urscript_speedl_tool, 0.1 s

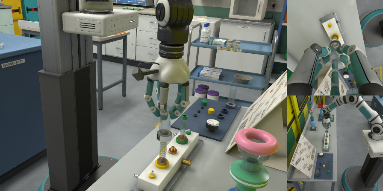R 72 312 663, 0 100 0, 29 0 96, 23, tips 0 -20 147, 19 -6 147, 11 15 146, -12 15 147, -19 -7 147. Base. Camera 515, 2 38 93, 100 -4 0

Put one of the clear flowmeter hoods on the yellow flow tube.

speedl(in_tool([0.002, 0.002, 0.088, -0.01, 0.01, -0.63]), a=5)
rq_move(241)
set_thumb([0.000, 0.000, 0.000])
set_index([0.000, 0.000, 0.000])
set_middle([0.000, 0.000, 0.000])
set_ring([0.000, 0.000, 0.000])
set_little([0.000, 0.000, 0.000])
set_base([0.000, 0.000, 0.00])
